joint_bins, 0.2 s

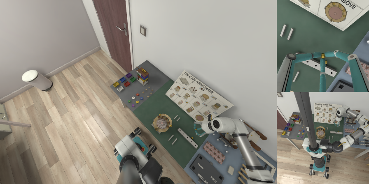R joints 111 53 -107 101 -82 84 -42, 528 -218 889, 1 1 -100, -4 -100 -1, 10, tips 0 -11 198, 10 6 199, -9 5 199. Torso joints 270. Base. Camera 114 37 1774, 30 34 -89, 74 -68 -1

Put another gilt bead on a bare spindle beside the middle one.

134 120 133 139 135 134 167 0 128 128 128 128 128 128 128 128 128 128 128 128 128
